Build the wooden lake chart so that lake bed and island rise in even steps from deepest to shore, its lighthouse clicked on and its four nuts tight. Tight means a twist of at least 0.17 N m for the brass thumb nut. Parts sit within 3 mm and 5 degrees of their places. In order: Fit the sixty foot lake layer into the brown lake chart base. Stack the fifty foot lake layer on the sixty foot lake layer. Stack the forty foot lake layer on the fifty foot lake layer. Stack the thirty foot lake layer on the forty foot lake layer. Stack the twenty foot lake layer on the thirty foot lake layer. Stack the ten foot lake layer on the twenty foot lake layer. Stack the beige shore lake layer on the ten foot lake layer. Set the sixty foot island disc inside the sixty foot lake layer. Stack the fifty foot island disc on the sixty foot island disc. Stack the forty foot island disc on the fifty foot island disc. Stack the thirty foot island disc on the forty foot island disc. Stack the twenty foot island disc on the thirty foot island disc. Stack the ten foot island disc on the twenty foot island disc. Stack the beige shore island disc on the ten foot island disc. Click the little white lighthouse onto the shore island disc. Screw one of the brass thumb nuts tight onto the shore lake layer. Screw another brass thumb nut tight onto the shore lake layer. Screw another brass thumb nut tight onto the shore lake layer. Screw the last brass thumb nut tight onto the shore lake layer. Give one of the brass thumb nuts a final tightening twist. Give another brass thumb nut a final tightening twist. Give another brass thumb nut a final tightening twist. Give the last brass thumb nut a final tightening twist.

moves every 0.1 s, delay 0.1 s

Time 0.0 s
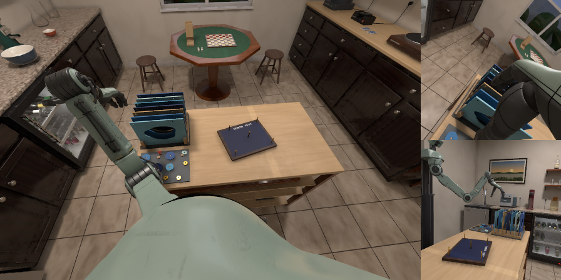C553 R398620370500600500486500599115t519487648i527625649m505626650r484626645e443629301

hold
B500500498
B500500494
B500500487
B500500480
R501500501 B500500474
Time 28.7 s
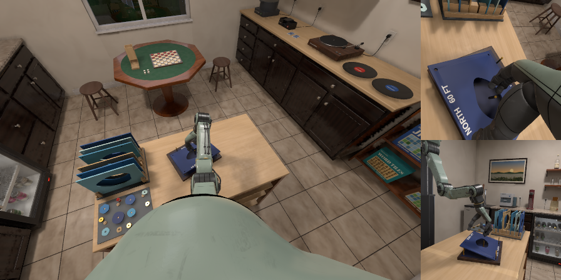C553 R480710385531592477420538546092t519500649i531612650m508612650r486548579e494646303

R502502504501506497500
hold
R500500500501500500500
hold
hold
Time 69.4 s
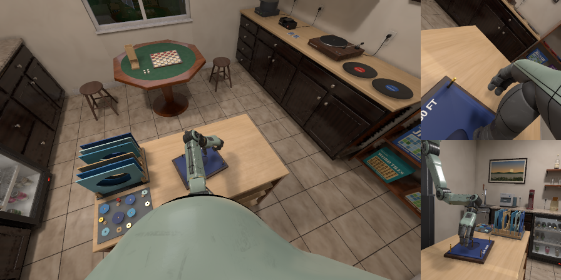C553 R502718390507600497585495553082t520505649i530607650m508607650r486548579e489656287

R466483500501492500500t500511500i500490500m500490500
R458479499501490500500t500511500i500489500m500489500
R454477499500488500500t500511500i500489500m500489500
R452476499500488500500t500509500i500489500m500489500
R452475500501488500500t500509500i500489500m500489500
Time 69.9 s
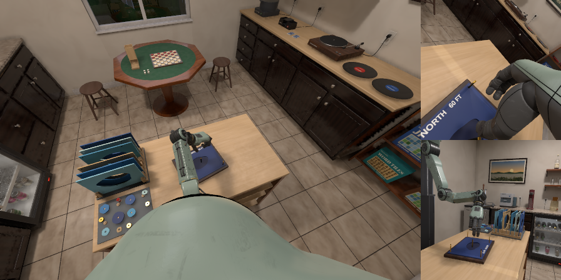C553 R483708390508600500574494567052t520520649i530592650m508592650r486548579e484656284

R452475500501488500500t500509500i500495500m500495500
R451475500501488501500t500508500i500495500m500495500
R451475500501488501500t500503500i500497500m500497500
R452476500501488500500t500499500i500499500m500499500
R453476499500487500500t500505499i500496499m500496499r500501499
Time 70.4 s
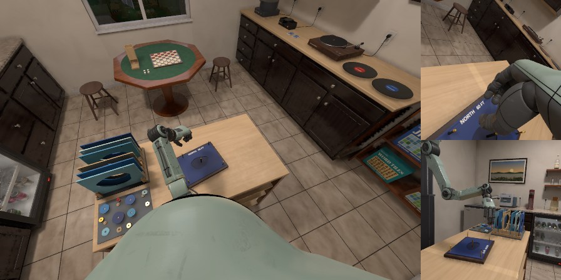C553 R456694390508600504557492582029t520532649i530581650m508580650r486548579e476654285

R452475499500487501500t500501500i500499500m500499500r500500501
R452475500501488501500t500503500i500498500m500498500r501500500
R452475500501488501500t500499500i500501500m500501500r500500501
R452478499501488501500m500501500
R451480499501488500500
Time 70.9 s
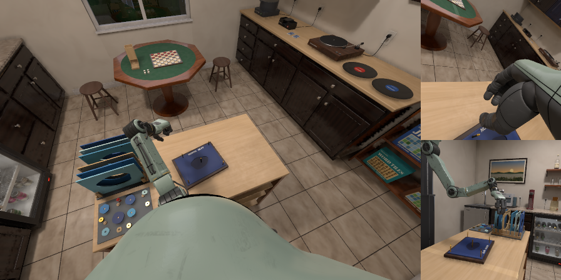C553 R430680390506600507536491593025t520534649i530578650m508578650r487548580e466650288

R449484500501487501500
R448488500501487501500
R448492500501486501500
R447495500501486502500
R447497499501486502500
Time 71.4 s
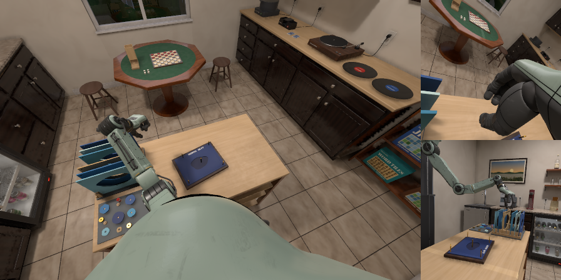C553 R401672390504599510512490599027t520533648i531579650m508579650r486548580e454642292

R447496499501486501500
R447496500501487501500
R446496500501487502500
R446496500501486502500
R448496500501486502500
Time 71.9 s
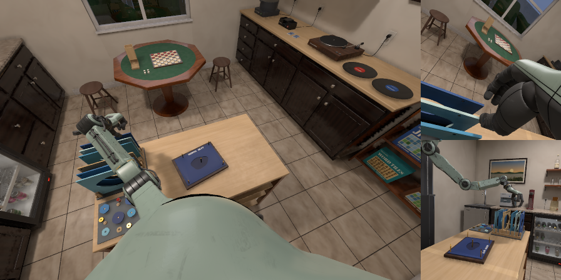C553 R371670390500599511487489599027t520533648i531579650m508579650r486548580e441631296

R452497500501487502500
R458497501501489502500
R471498501501493502500
R483499500501496502500
R493500500
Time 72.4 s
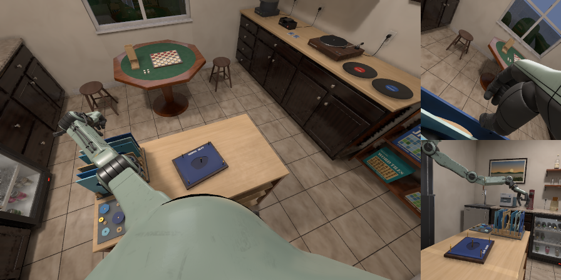C553 R347669390497599512467487593027t520533648i531579650m508579650r486548580e429613301

R499499501500499501500
hold
R501500501
hold
hold
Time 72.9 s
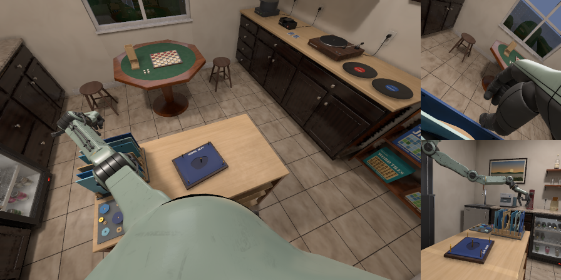C553 R345668391495599513465486593027t520533648i531579650m508579650r486548580e428612301

R501502500
R501509500e500509500
R500518500e500517500
R500523500e500521500
R499523500e500520500
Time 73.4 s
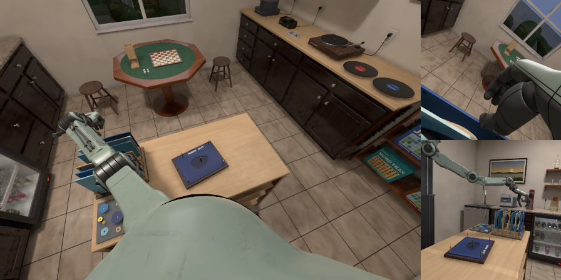C553 R345669391495599513465486593027t520533648i531579650m508579650r486548580e428612301

R500520500e500520500
R500513500e500520500
hold
hold
hold
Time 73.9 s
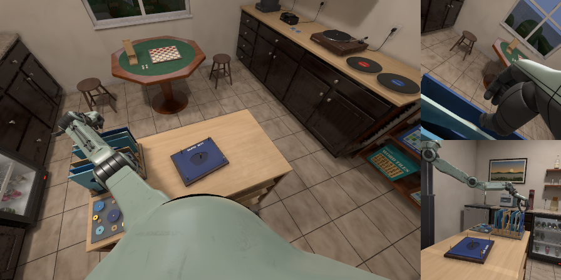C553 R345668391495599513465486593027t520533648i531579650m508579650r486548580e428612301

hold
hold
R501503500t500502500i500499500m500498500
R501506500t500504500i500497500m500495500
R500510500
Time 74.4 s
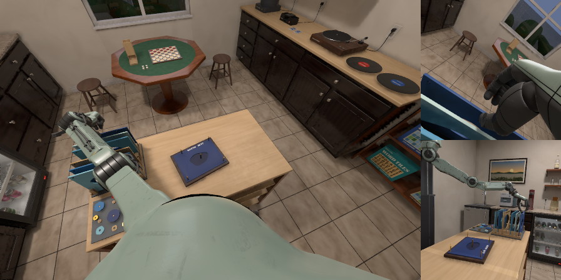C553 R345669391495599513465486593025t520534648i530579650m508578650r486548580e428612301

R500511500501500500500t500503500i500496500m500495500
R500512500t500503500i500496500m500495500
R500513499t499503500m500495500
R500510500t499503500i500496500m500495500
R500508501t500503500i500496500m500495500
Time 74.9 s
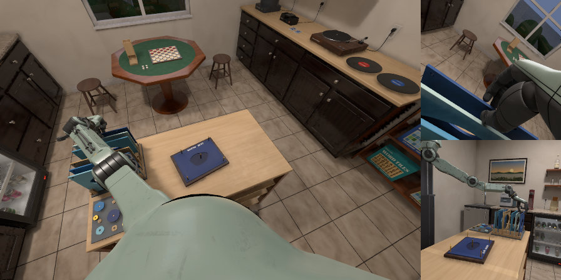C553 R345676391495599513465486592013t520539648i531573650m508570650r486548580e428611301

R500506500t500503500i500496500m500495500
R500505500t500503500i500496500m500495500
Rt500503500i500496500m500495500
Rt500498500i500496500m500500499
Ri500496500
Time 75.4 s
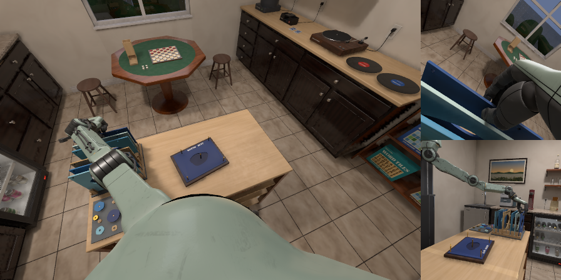C553 R345678391495599513465486592004t519542649i531567650m509565651r486548580e427609302

Ri500496500
Rt501508498i499497499m499494498r500500499
R501495499t502523492i498491496m499488495r500500497e500495500
R501487499t504536484i496485492m498482491r500500496e500486500
R500478500t505537483i496483492m498482490e500478500
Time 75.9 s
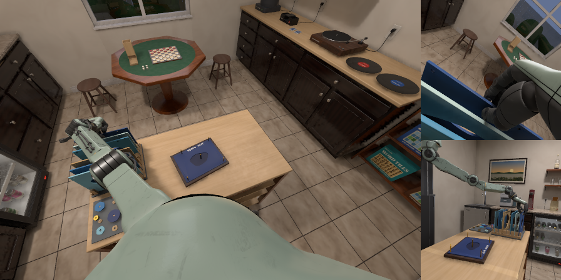C553 R345679391495599513465486593001t520544648i530564649m509564649r486549578e427610302

R500475500500500500500m497481490r500500497e500477500
R500476500r500500497e500479500
R500482500r500500497e500483500
R500491500i498483492m497481489r500501497e500490500
Rr500501497
